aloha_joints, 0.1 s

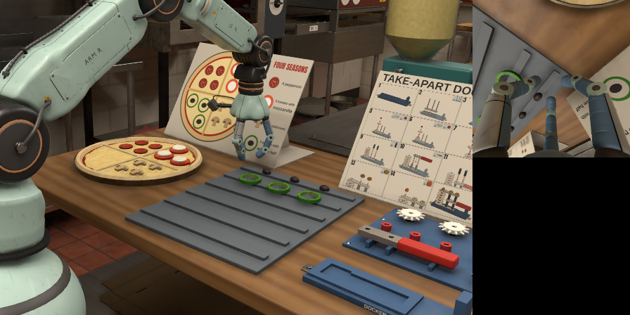R joints -3 44 68 0 61 -8, 615 35 60, 1 1 -100, 98 18 1, 38, tips 0 -27 147, 23 13 147, -24 13 147. Torso joints 289. Base. Camera -391 -812 500, 71 62 -33, 67 -74 3
[-0.051, 0.765, 1.185, 0.006, 1.064, -0.134, 0.27, 0.000, -0.027, 0.147, 0.023, 0.013, 0.147, -0.024, 0.013, 0.147, 0.289, 0.000, 0.000, 0.000]

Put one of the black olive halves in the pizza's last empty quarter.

[0.008, 0.783, 1.161, 0.007, 1.064, -0.115, 0.27, 0.000, -0.027, 0.147, 0.024, 0.013, 0.147, -0.023, 0.013, 0.147, 0.289, 0.000, 0.000, 0.000]
